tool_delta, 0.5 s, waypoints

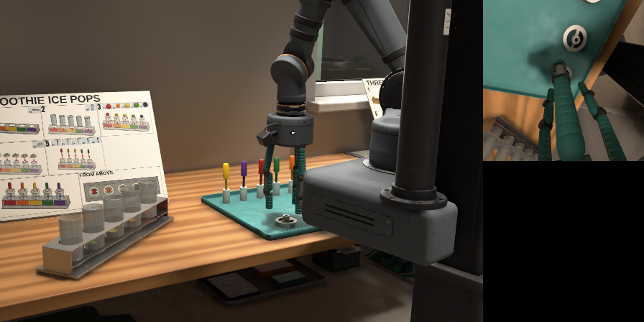R 111 391 1267, 0 100 -1, 100 0 1, 67. Base. Camera 445, 0 23 97, 100 -2 0

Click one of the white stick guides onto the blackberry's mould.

R499498533500500501469 B500500500
